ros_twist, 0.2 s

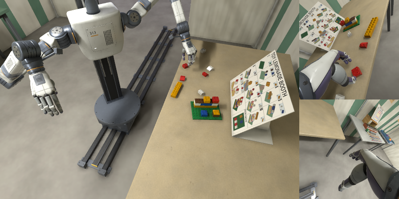R 539 -315 273, 0 0 -100, 100 0 0, 96, tips 15 -12 123, 21 106 124, 4 106 125, -13 107 122, -28 104 102. L 348 493 55, 0 0 -100, -100 -3 0, 52, tips 15 -13 124, 24 -80 126, 7 -80 126, -10 -40 66, -21 -39 59. Base. Camera 1154 -161 838, -60 26 -76, 44 90 -3

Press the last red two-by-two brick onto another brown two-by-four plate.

right_twist: {linear: {x: 0.000, y: 0.000, z: 0.000}, angular: {x: 0.00, y: 0.00, z: 0.00}}
right_gripper: {position: 0.096}
right_thumb: {thumb_x: 0.000, thumb_y: 0.000, thumb_z: 0.000}
right_index: {index_x: 0.000, index_y: 0.000, index_z: 0.000}
right_middle: {middle_x: 0.000, middle_y: 0.000, middle_z: 0.000}
right_ring: {ring_x: 0.000, ring_y: 0.000, ring_z: 0.000}
right_little: {little_x: 0.000, little_y: 0.000, little_z: 0.000}
left_twist: {linear: {x: -0.019, y: -0.003, z: -0.019}, angular: {x: 0.03, y: -0.02, z: 0.04}}
left_gripper: {position: 0.052}
left_thumb: {thumb_x: 0.000, thumb_y: 0.000, thumb_z: 0.000}
left_index: {index_x: 0.000, index_y: 0.000, index_z: 0.000}
left_middle: {middle_x: 0.000, middle_y: 0.000, middle_z: 0.000}
left_ring: {ring_x: 0.000, ring_y: 0.000, ring_z: 0.000}
left_little: {little_x: 0.000, little_y: 0.000, little_z: 0.000}
cmd_vel: {linear: {x: 0.000, y: 0.000}, angular: {z: 0.00}}
